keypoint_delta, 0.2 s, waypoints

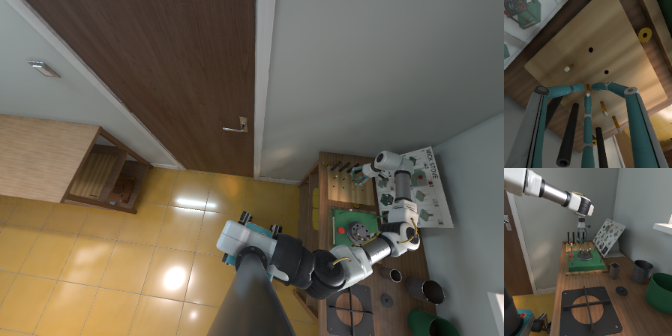R 641 1084 353, 0 100 0, -97 0 -25, 19, tips 0 -16 199, 14 8 200, -14 8 200. Base. Camera 1136, -1 93 37, 100 1 0

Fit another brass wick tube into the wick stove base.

R500501500490500497510500502t500505500i496497500m505497500 B500500500
